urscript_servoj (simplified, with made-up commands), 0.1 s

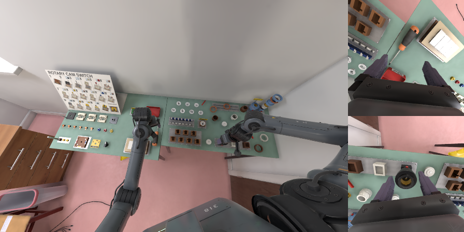R joints 22 81 -62 127 -61 -30 135, 240 -369 79, 0 0 -100, 16 99 0, 65. L joints 15 -4 -29 96 11 -111 19, 461 46 126, 0 0 -100, 0 100 0, 94. Torso joints 593. Base. Camera 215 -19 822, 37 -13 -92, -33 -94 0
right: servoj([0.3813, 1.4183, -1.0735, 2.2186, -1.0721, -0.5170, 2.3553])
right: rq_move(78)
left: servoj([0.2601, -0.0685, -0.5081, 1.6679, 0.1904, -1.9340, 0.3299])
left: rq_move(0)
set_torso([0.593])
set_base([0.000, 0.000, 0.0000])

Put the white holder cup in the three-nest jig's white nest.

right: servoj([0.3875, 1.4261, -1.0676, 2.2305, -1.0845, -0.5101, 2.3683])
